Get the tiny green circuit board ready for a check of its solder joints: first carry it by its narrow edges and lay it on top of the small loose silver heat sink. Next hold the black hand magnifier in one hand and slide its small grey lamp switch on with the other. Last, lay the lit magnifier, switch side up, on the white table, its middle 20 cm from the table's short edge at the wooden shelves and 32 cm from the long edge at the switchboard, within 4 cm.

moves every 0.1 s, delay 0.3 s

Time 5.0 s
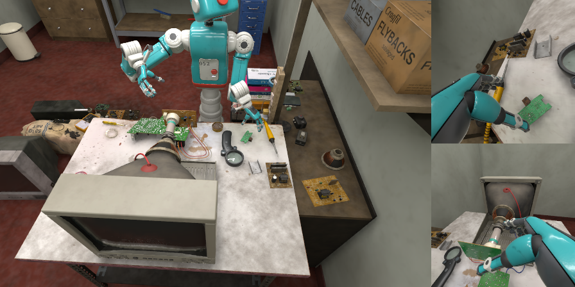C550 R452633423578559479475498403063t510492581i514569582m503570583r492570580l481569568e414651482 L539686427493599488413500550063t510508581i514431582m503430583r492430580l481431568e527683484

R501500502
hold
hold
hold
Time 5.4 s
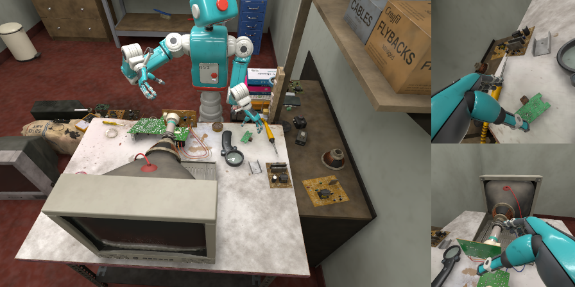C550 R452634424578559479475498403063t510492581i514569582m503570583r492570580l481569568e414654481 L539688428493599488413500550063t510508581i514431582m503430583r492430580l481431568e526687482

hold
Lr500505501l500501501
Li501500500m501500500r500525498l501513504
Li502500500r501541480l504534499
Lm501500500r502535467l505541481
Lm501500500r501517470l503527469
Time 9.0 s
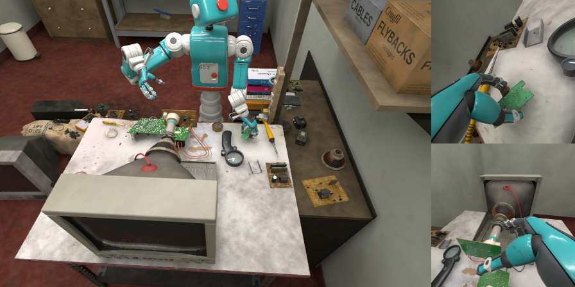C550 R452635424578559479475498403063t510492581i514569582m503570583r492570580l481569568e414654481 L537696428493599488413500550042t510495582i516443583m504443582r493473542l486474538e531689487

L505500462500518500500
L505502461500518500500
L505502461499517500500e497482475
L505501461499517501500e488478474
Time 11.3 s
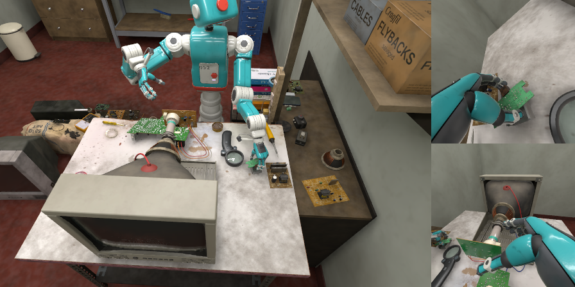C550 R452635424578559479475498403063t510492581i514569582m503570583r492570580l481569568e414654481 L540698388485599494457499590041t510495582i516443583m504443582r493473542l486474538e531670460

Lt500505500i500494500m500495500
Li500494500m500495500
Lt500503500i500497500m500496500r500500501l500500501
Lt500502500
hold
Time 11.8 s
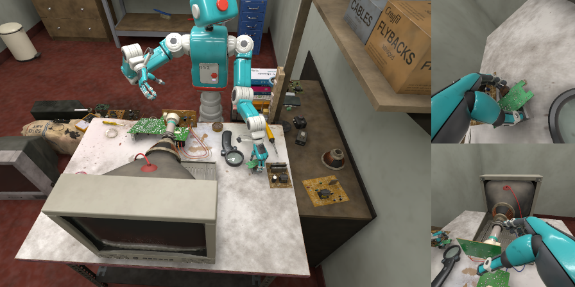C550 R452635424578559479475498403063t510492581i514569582m503570583r492570580l481569568e414654481 L540699388485599494457499590048t510497583i516439583m504440582r493473542l486474538e531670460

Lr500500501l500500501
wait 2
L501488502r500501500
L500478503t500501499
L497474507499498501500
L493477512497495502500t500501500
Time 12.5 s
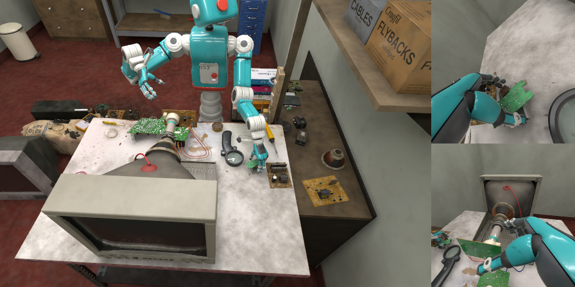C550 R452635424578559479475498403063t510492581i514569582m503570583r492570580l481569568e414654481 L540699388485599494457499590055t510501582i516436583m504437582r493473543l486474539e531670460

L489485518496490504500e490512511
L487492522494486505500e491518516
L485496525493484505500e493520520
L484499527494484505500e495519522
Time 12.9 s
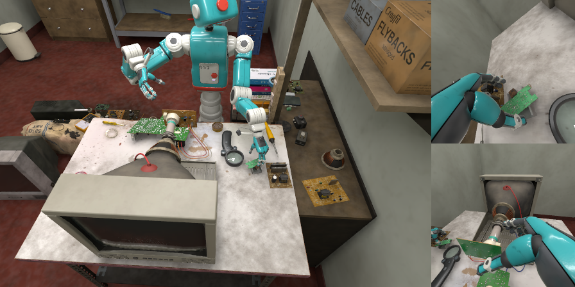C550 R452635424578559479475498403063t510492581i514569582m503570583r492570580l481569568e414654481 L539689391484598491454500589056t510502582i516436583m504437582r493474543l486474539e529671461

L483500527494484506500e496517522
L483500527493484506500e497515521
L483500527493484505500e499513520
L483501527494484505500e500511518
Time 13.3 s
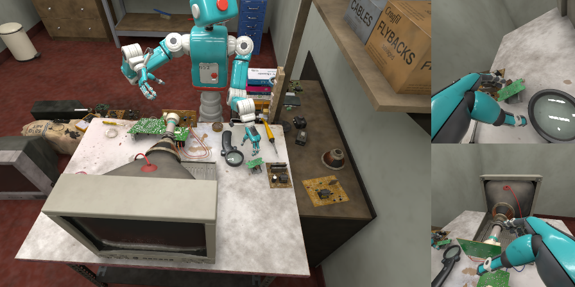C550 R452635424578559479475498403063t510492581i514569582m503570583r492570580l481569568e414654481 L532687400480596479436504576056t510502582i516436583m504437582r493474543l486474539e526679470

L483501527494484506500e500509516
L483500526494484506500e500508515
L483500526493484506500e500506513
L483500526493484505500e500505511
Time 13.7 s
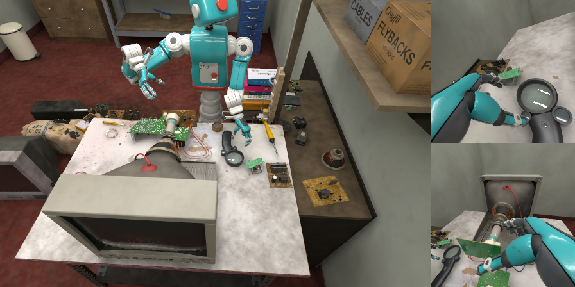C550 R452635424578559479475498403063t510492581i514569582m503570583r492570580l481569568e414654481 L525687411480591465419505559056t510502582i516436583m504437582r493474543l486474539e525685479

L485500524494486505500e500503508
L488500520496488504500e499501505
L494500512498493503500e499500502
hold
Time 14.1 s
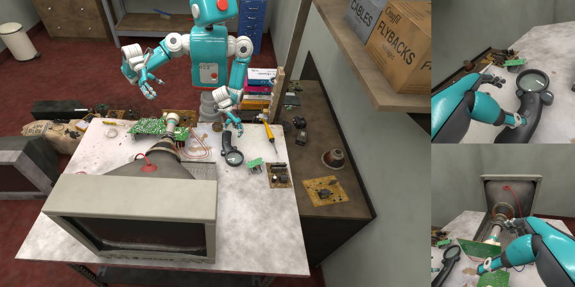C550 R452635424578559479475498403063t510492581i514569582m503570583r492570580l481569568e414654481 L517687421483586452407502538056t510502582i516436583m504437582r493474543l486474539e525688485

L500500501
L501500501500500500500
hold
Rt503502501i500502499 L501499501
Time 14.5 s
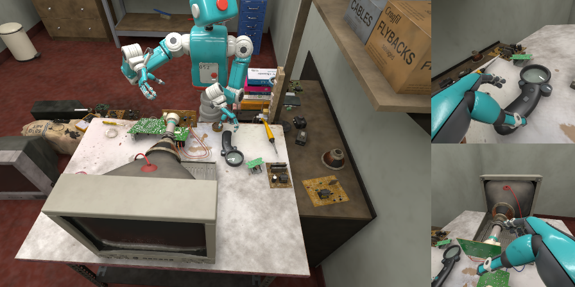C550 R452635424578559479475498403063t510492581i514569582m503570583r492570580l481569568e414654481 L514688426485583446404500527056t510502582i516436583m504437582r493474543l486474539e525689487

Rt522516501i501508496m500506499r500502499
Rt537535493i502514492m500515496r499508497l498503498
Rt535552479i503521485m500524490r498516492l496505497
Rt511558469m500521489r497520487l494509493
Rt491544474m500514491r498513491l494510491
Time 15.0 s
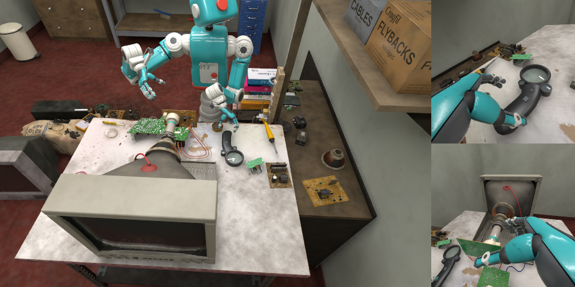C550 R452635424578559479475498403063t524500583i514574580m503573582r492571580l481569568e414654481 L514687426485583446404500527056t510502582i516436583m504437582r493474543l486474539e525689487

Ri501504495m500508493r499507494l496506494
Rt492507496i500500501m500503497
Rt497497503i496486512m500487509r500496504
Rt495487508i494463519m500455513r501469512l502486509
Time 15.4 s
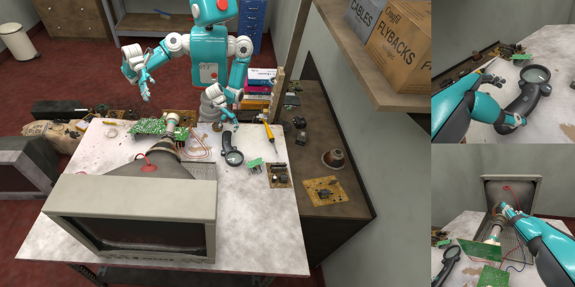C550 R452635424578559479475498403023t545563552i517593566m502598570r489591568l475579560e414654481 L514687426485583446404500527056t510502582i516436583m504437582r493474543l486474539e525689487

Rt489478508i495447515m501435492r503442499l507459507
Rt481472501i498455505m502447473r504443473l510449487
Rt481475496m502474471r504467468l508464473
Rt487484496i500491498m501494486l505487475
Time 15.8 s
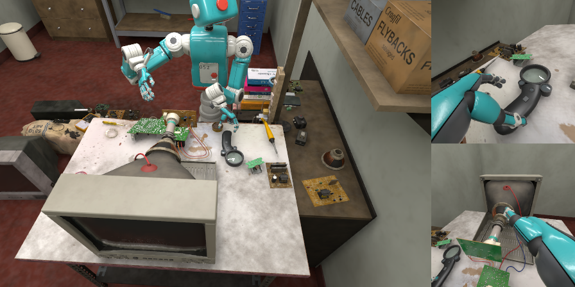C550 R452635424578559479475498403000t536559557i512569582m502569582r489572578l475571565e414654481 L514687426485583446404500527056t510502582i516436583m504437582r493474543l486474539e525689487

Rt494493498i500496499m500498495l502499489
Rt497498498m500500496r500500496l501500496
Rt498499499m500500497 L501505500502500499500t500497500i500503500m500503500
Rt499499499i500499500 L500514497507500498500t500488501i499507501m500507500r500500499l501500499e504498492
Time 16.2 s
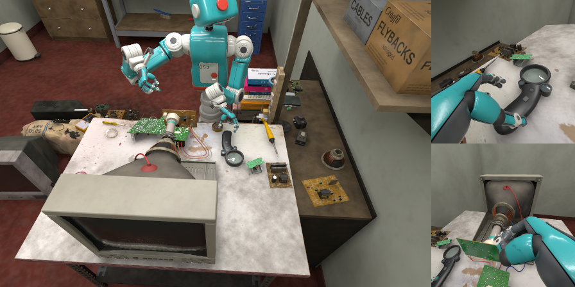C550 R452635424578559479475498403000t516531555i511534583m504529552r493526547l485526542e414654481 L514687426485583446404500527056t510502582i516436583m504437582r493474543l486474539e525689487

Rt499499499i500499500 L500520496511500497500t500495500i499503500m500503500r500499500l501500500e507496487
L500522495513500497500t500502499i500498500m500498500r500500501e505496487
L500521497510500497500t500506499r500500501
L501518499
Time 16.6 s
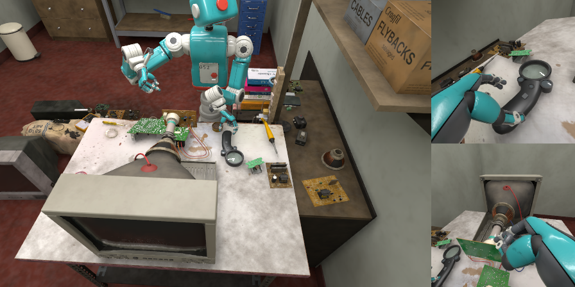C550 R452635424578559479475498403000t514529554i511533582m504529549r493526544l485526540e414654481 L514692426487587452404500527045t510496583i515441583m504441582r493474543l486474539e526689486

L501515501
L501514501
L501511501
hold
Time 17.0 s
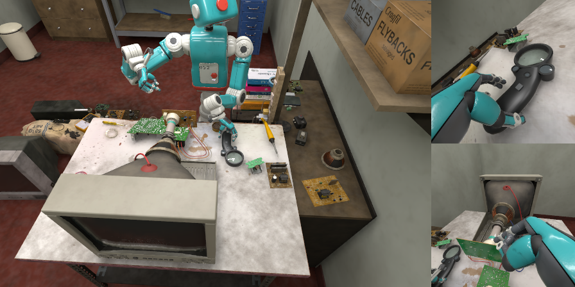C550 R451635424578559479475498403000t514529553i511532582m504529549r493526544l485526540e414654481 L514700424490592462404501527052t510500582i516438583m504438582r494474544l486474539e527688484

hold
Lt500494500i500505500m500506501
Lt500488500i500511500m500512501
Li500508500
Lt500494500i500502500m499502500
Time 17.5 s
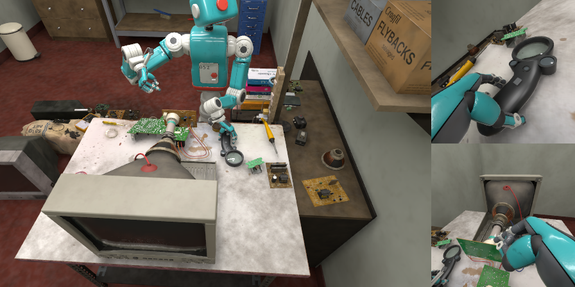C550 R452635424578559479475498403000t514529553i511532582m504529549r493526544l485526540e414654481 L514704424490592462404501527053t510500582i516437583m505438582r494474543l486474539e527688485

Lt502483499i499507500m498502499r500500498l500500498
Lt503473496i499513500m498506499
Lt503475496m499507499r500500498
Lt502474494i499518499m499510499r500500498l500500498
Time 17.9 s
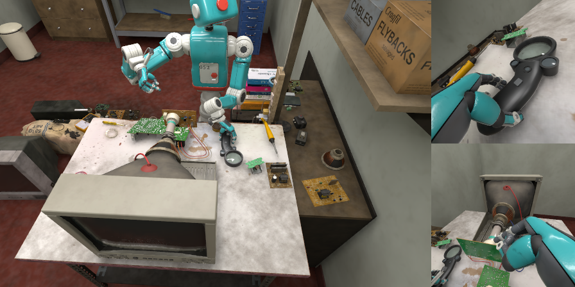C550 R452635424578559479475498403000t514529553i511532582m504529549r493526544l485526540e414654481 L514704424490592462404501527045t509496582i516440583m506444583r493474543l486474539e527688485

Li499519498
Lt501475494r500500498
Li500518498m499508499l500500498
hold
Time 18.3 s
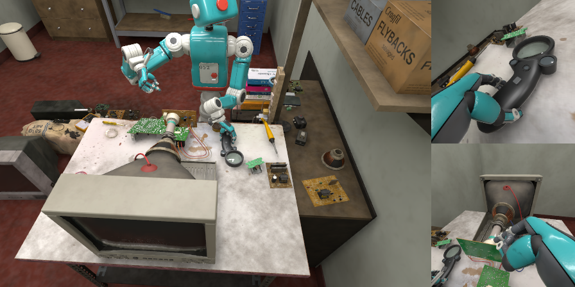C550 R452635424578559479475498403000t514529553i511532582m504529549r493526544l485526540e414654481 L514704424490592462404501527040t511493583i515440583m505445582r493473541l486474537e527688485

hold
R507498500495495502500 L499491501t501474493r500500498l500499499
R513496499491491504500 L498481501e500495489
R517496499489488505500 L497474500t501478495i499514499m500504499e500493486
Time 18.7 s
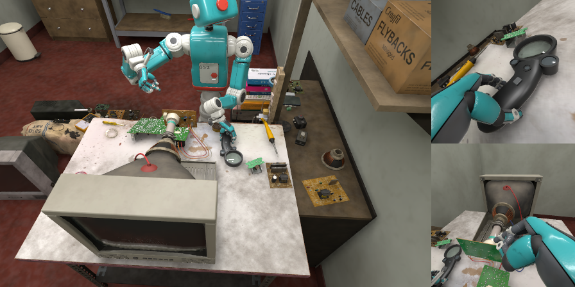C550 R452635424578559479475498403000t514529553i511532582m504529549r493526544l485526540e414654481 L514704424490592462404501527040t510493583i515441583m504446582r493473540l486474535e527688485

R518495499488487505500 L498472500500501501500t501482497i499512500m501502500r500499498
R518495499487486505500 L498469498498506501500t502479496i499514499m501503499l500499500
R518495499487486505500 L497466495496510502500t502477495i499515499m500505499
R518496499488486505500 L497463492495514502500t502474494i499517499m500507499
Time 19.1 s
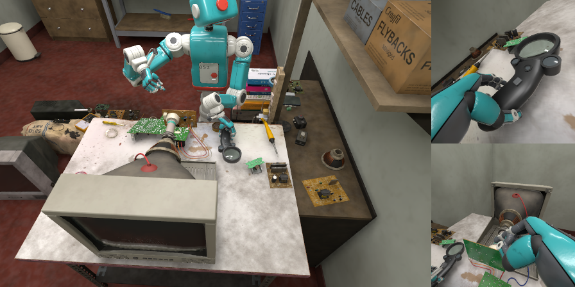C550 R457634423577561482489485402000t514529553i511532582m504529549r493526544l485526540e415655479 L512696424490592462404500527039t509493582i515441583m504447582r493473538l486473534e527687482

R518496498488486505500 L497460490494516502500
R518495498488486505500 L497459490494517503500
R518495499488487504500 L497460490494517503500m500506498
R518495499488487504500 L497460489494517503500
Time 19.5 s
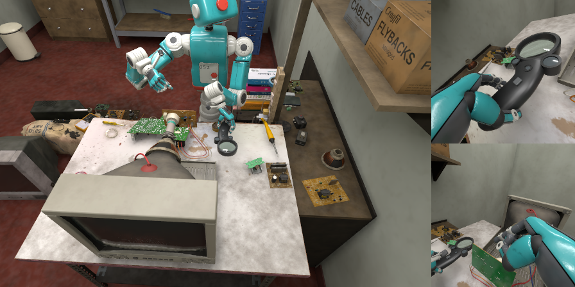C550 R463632422575564486510467406000t514529553i511532582m504529549r493526544l485526540e419656475 L511681421481590460409500542039t509493582i515442583m504447583r493472537l485472534e527684476

R518495499487486505500 L497460489494516503500
R518495499487486505500 L497459490493516503500e490482483
R518496499488486505500 L497461490494516503500e481482487
R517495499488487505500 L498467491495514502500e479482491
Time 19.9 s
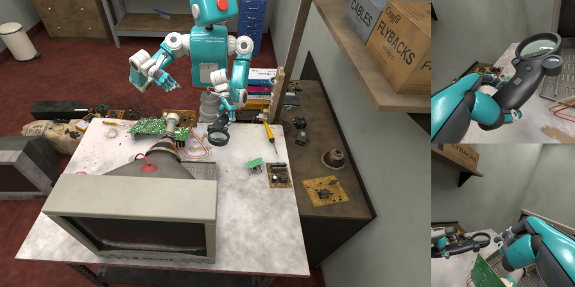C550 R471630420574567489530453417000t514529553i511532582m504529549r493526544l485526540e423656471 L508665416467585460423500563039t509493582i515442583m504447582r493472537l485472534e527678468

R517495499488487505500 L498474494496511501500e483485493
R518496499488486505500 L499485498497506501500e490491496
R518496499487486505500
R518496499487486505500
